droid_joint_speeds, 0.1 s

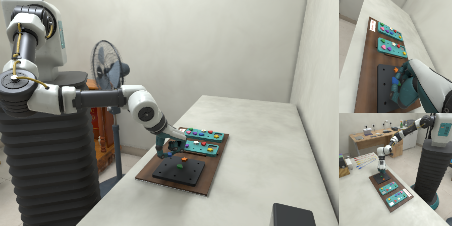R joints -6 59 96 71 -53 -23, 418 -470 53, 0 -1 -100, 91 41 -1, 5, tips 18 33 106, 18 61 108, 7 45 63, -10 42 57, -22 41 51. Torso joints 438. Base. Camera 244 -1144 452, 23 91 -33, 97 -25 0

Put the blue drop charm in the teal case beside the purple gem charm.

[0.19, -0.72, 0.26, -1.78, -0.41, 1.84, 1.00, 0.000, 0.000, 0.000, 0.000, 0.000, 0.000, 0.000, 0.000, 0.000, 0.000, 0.000, 0.000, 0.000, 0.000, 0.000, 0.000, 0.000, 0.000, 0.00]
